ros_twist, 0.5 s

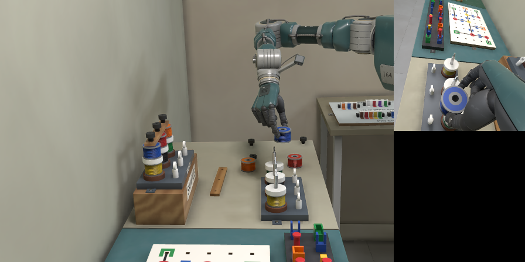R 453 -69 181, -19 27 -94, 82 57 0, 28, tips 15 16 124, 15 73 125, 7 45 63, -10 43 56, -22 42 51. Base. Camera 1220 1091 620, -38 -87 -30, -91 42 -6

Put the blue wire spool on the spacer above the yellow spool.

twist: {linear: {x: 0.143, y: 0.171, z: 0.028}, angular: {x: 0.00, y: -0.01, z: 0.08}}
gripper: {position: 0.013}
thumb: {thumb_x: 0.000, thumb_y: 0.000, thumb_z: 0.000}
index: {index_x: 0.000, index_y: 0.000, index_z: 0.000}
middle: {middle_x: 0.000, middle_y: 0.000, middle_z: 0.000}
ring: {ring_x: 0.000, ring_y: 0.000, ring_z: 0.000}
little: {little_x: 0.000, little_y: 0.000, little_z: 0.000}
cmd_vel: {linear: {x: 0.000, y: 0.000}, angular: {z: 0.000}}
